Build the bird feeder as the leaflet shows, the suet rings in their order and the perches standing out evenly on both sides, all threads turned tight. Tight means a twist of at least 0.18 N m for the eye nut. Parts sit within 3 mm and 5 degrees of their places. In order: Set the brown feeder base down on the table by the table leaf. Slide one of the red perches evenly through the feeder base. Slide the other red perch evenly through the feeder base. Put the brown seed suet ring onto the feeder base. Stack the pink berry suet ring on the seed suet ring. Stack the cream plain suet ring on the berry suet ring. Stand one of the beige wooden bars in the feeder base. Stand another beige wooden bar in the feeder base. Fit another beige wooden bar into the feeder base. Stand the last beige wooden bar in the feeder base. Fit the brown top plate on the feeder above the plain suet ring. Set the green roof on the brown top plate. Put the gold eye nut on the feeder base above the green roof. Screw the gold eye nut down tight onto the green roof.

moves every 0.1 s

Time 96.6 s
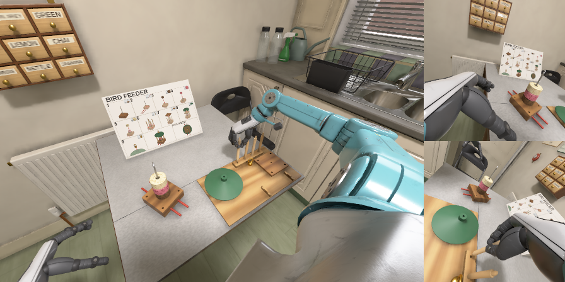C541 R529619382500600500400500502001t516538624i521552624m504558626e588565324 L426618290559557557570500429096t515512623i521394624m504394625e434613178 E455541

R473484492501503500500
R463482488501504500500
R456482486500504501500
R453482485501504501500
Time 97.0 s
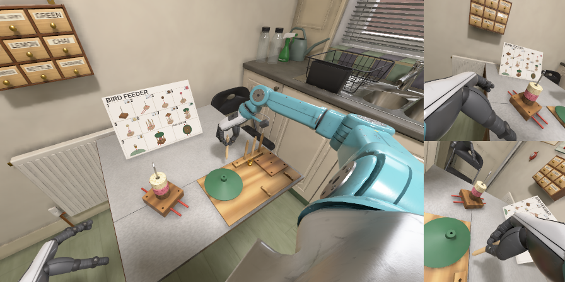C541 R514612378500600501400500507001t516538624i521552624m504558626e585564326 L426618290559557557570500429096t515512623i521394624m504394625e434613178 E455541

R452484485501503500500
R452485485501503500500
R451487484500503501500
R451489483500503501500
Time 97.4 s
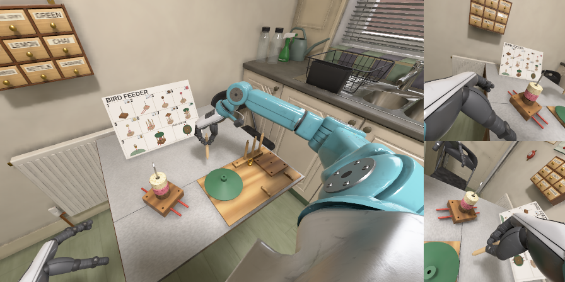C541 R493606372500600502401500512001t516539624i521552624m504558626e575570330 L426618290559557557570500429096t515512623i521394624m504394625e434613178 E455541

R451491483501503501500
R451493483t498507497i500498499m500494497
R451495482501502500500
R451496481501502500500
